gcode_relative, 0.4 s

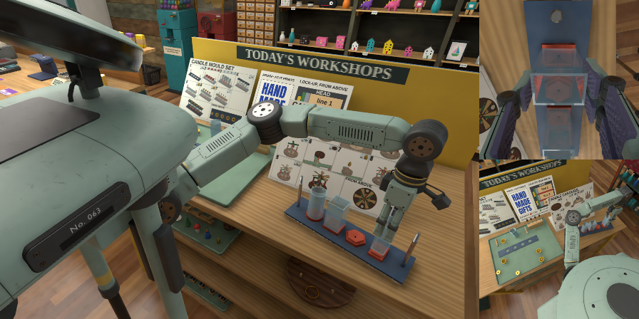R 477 -530 121, 0 0 -100, -96 28 0, 49. Base. Camera -120 -442 652, 72 40 -56, 48 -88 -2

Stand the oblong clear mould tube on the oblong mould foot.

G91 G1 X0.4 Y0.7 Z-10.0 A0.0 B0.0 C0.0 S39.0
